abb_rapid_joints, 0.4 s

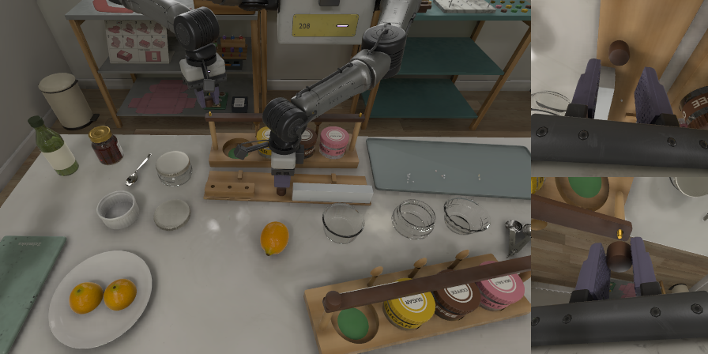R joints 117 64 -116 116 -80 85 -158, 451 -337 198, 0 -1 -100, 46 -89 0, 25. L joints 85 -17 -98 37 92 -82 -38, 603 -146 73, 0 0 -100, -100 4 0, 38. Torso joints 383. Base. Camera 1133 -179 646, -68 -1 -74, -1 100 -1
T_ROB_R: MoveAbsJ [117.1,64.2,-115.6,116.1,-80.3,84.5,-158.4], vmax, fine, tool0;
T_ROB_R: g_MoveTo 25.0;
T_ROB_L: MoveAbsJ [84.9,-16.7,-98.2,37.3,92.3,-82.0,-38.0], vmax, fine, tool0;
T_ROB_L: g_MoveTo 38.4;
Set_torso [382.7];
Set_base [0.0,0.0,0.0];

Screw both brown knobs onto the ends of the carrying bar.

T_ROB_R: g_MoveTo 0.1;
T_ROB_L: MoveAbsJ [81.0,-18.8,-98.8,32.1,90.3,-79.7,-41.2], vmax, fine, tool0;
Set_base [-0.1,0.1,0.0];
